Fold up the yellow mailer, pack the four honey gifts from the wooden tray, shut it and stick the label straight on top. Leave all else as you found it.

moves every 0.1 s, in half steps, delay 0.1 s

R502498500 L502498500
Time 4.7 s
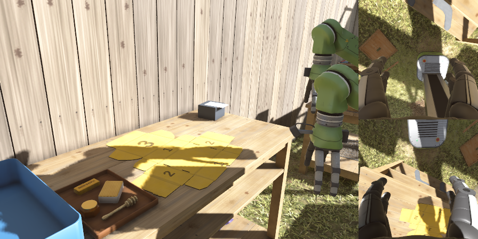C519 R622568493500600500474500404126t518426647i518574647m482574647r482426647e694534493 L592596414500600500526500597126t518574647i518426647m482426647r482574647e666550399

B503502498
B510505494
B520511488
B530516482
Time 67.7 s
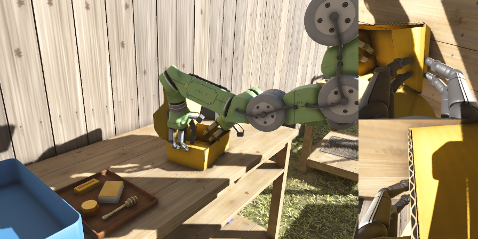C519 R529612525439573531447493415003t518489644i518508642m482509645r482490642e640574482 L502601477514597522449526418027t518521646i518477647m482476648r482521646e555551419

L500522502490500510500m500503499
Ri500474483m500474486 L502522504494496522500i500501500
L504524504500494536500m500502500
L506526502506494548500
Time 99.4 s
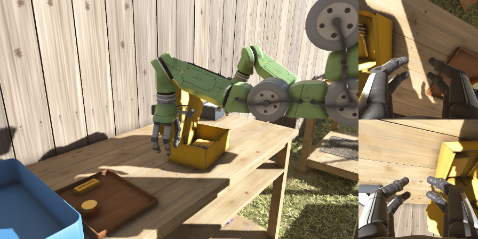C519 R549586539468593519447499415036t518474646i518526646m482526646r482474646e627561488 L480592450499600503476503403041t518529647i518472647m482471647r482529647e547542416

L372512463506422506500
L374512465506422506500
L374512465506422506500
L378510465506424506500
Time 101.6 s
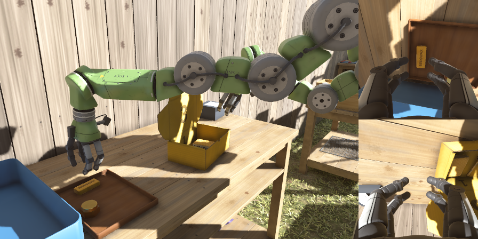C519 R549586539468593519447500415036t518474646i518526646m482526646r482474646e627561488 L426602435489599505577512437041t518529647i518472647m482471647r482529647e508530416

L500560502
L500552502
L500538502
L500518500
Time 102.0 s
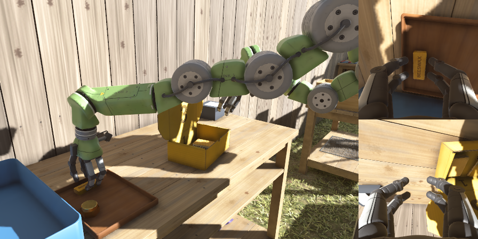C519 R549586539468593519447500415036t518474646i518526646m482526646r482474646e627561488 L425614435489599505578512438041t518529647i518472647m482471647r482529647e505532417

L502504500
hold
Li500499500
Lt500497500i500503500m500503500r500497500
Lt500495500i500505500m500505500r500495500
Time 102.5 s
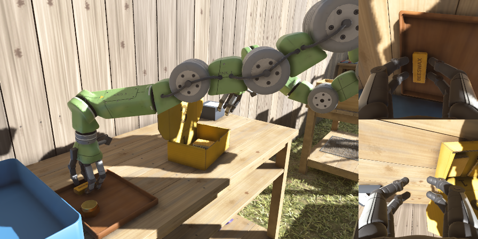C519 R549586539468593519447500415036t518474646i518526646m482526646r482474646e627561488 L425615435489599506578512438040t518529647i518473647m482471647r482529647e505531417

Lr500495500
Lt500495500i500505500m500505500r500495500
Lt500495500i500505500m500505500r500495500
Lt500495500i500505500m500505500r500494500
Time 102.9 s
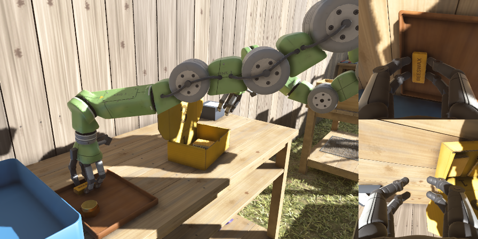C519 R549586539468593519447500415036t518474646i518526646m482526646r482474646e627561488 L425615435489599505578512438030t519524647i518478647m482477647r482523647e505531417

Lt500498500i500502500m500505500r500498500
Lt500495499i500507498m500507498r500492498
Lt500490496i500515494m500514494r500485494
Lt500485494i500521491m500520491r500478491
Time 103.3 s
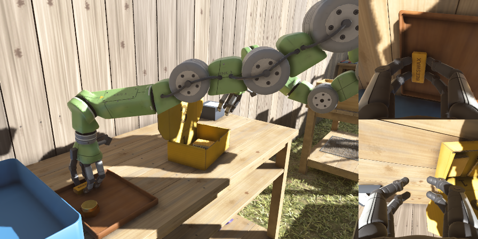C519 R549586539468593519447500415036t518474646i518526646m482526646r482474646e627561488 L425615435489599505578512438026t519522647i518480646m482479646r482521647e505531417

Lt500486495m500519493
Li500519493r500480492
Li500518493
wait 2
L504480500e510518500
L504454500e514516498
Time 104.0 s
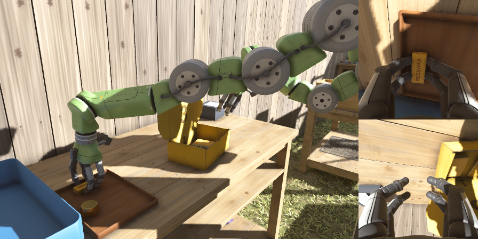C519 R549586539468593519447500415036t518474646i518526646m482526646r482474646e627561488 L425614435489599505578512438024t519522646i518481646m482480646r482521646e505533417

L504426500500502502500
L514410502500508500500
L546416512500526500500
L576430522500546500500
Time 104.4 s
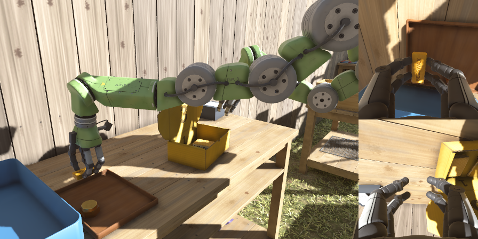C519 R549586539468593519447500415036t518474646i518526646m482526646r482474646e627560488 L428598436488599507572513432024t519522646i518481646m482480646r482521646e511534416

L600460525498562498500
L606478527498568498500
L608492529500570498500
L606492529500570498500e572536500
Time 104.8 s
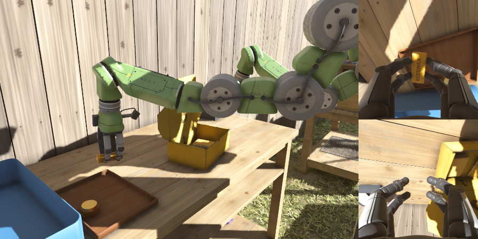C519 R549586539468593519447500415036t518474646i518526646m482526646r482474646e627560488 L449592442492599510535513407024t519522646i518481646m482480646r482521646e528542416

L606494529500570498500e566532500
L608494529500570498500e564526500
L608494531500570496500
L610492535500568496500
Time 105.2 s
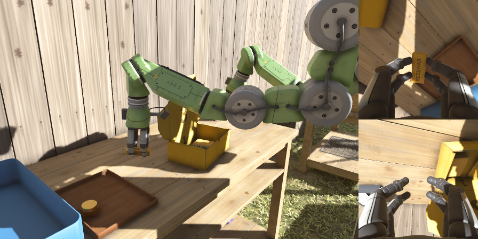C519 R549586539468593519447500415036t518474646i518526646m482526646r482474646e627560488 L471591448497599513487512402024t519522646i518481646m482480646r482521646e543548415

L612494549500564498500
L612496567500556498500
L602500589500538498500
L591502604500522498500
